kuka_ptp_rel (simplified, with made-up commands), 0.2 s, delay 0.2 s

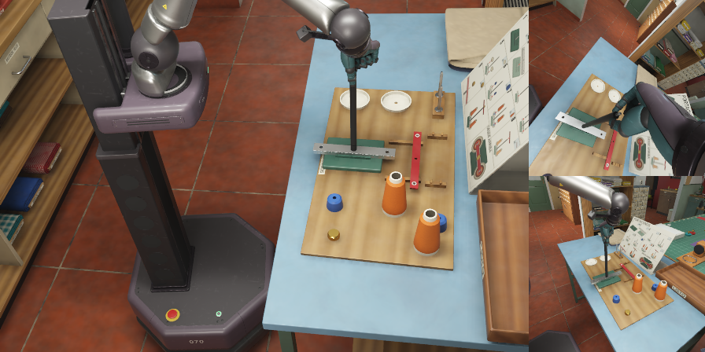R joints 8 34 -24 83 48 82 -120, 531 -93 271, 0 -1 -100, 23 97 -1, 3, tips 14 33 124, 16 58 125, 7 43 71, -9 40 63, -21 40 57. Torso joints 774. Base. Camera 465 -1248 1186, -10 68 -73, 99 3 -11

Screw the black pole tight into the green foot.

PTP_REL {A1 -7.09, A2 -4.93, A3 -3.56, A4 7.17, A5 -0.19, A6 -16.04, A7 18.01}
GRIP(0.0)
SET_middle({middle_x 0.0, middle_y 0.1, middle_z -1.5})
SET_ring({ring_x 0.0, ring_y 0.0, ring_z -1.4})
SET_little({little_x 0.0, little_y 1.2, little_z -0.9})
